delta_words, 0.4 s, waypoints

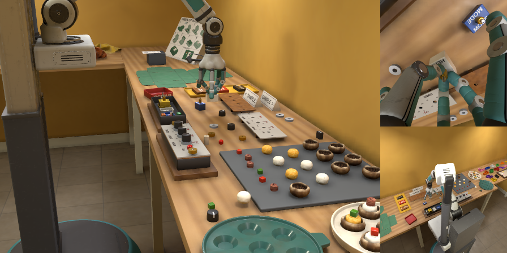R 84 424 1677, 0 100 0, 97 0 25, 7, tips 0 -11 146, 91 -29 145, 7 10 147, -7 10 146, -99 -32 141. Base. Camera 528, 0 32 95, 100 1 0

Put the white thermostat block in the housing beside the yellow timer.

R left 146 up 1 near 10 close 7t500511493i500500500m494491494r507492494l499500500 B500500500
